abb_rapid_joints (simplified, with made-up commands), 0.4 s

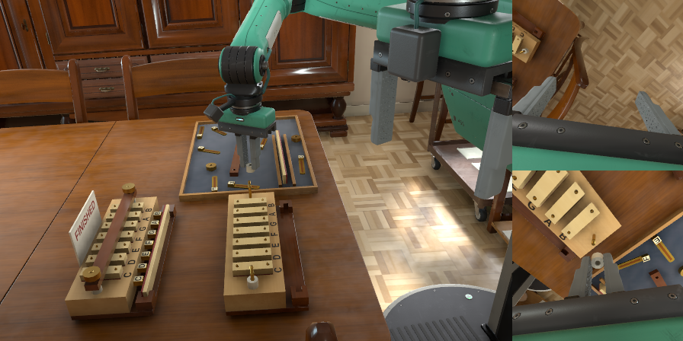R joints 105 31 -111 100 -79 76 14, 582 -117 130, -1 0 -100, 79 -62 0, 17. L joints 125 67 -93 104 112 -114 61, 484 400 387, 0 0 -100, -33 94 0, 110. Torso joints 541. Base. Camera 685 733 576, -12 -87 -48, -98 17 -6
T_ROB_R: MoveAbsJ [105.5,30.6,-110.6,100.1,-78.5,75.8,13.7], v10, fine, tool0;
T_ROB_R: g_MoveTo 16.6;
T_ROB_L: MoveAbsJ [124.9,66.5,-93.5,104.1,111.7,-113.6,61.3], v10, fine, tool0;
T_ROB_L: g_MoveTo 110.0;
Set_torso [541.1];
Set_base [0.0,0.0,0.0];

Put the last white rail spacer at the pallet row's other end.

T_ROB_R: MoveAbsJ [104.5,28.4,-110.2,98.1,-78.9,75.3,14.1], v50, fine, tool0;
T_ROB_R: g_MoveTo 0.5;
Set_base [0.1,-0.2,0.0];
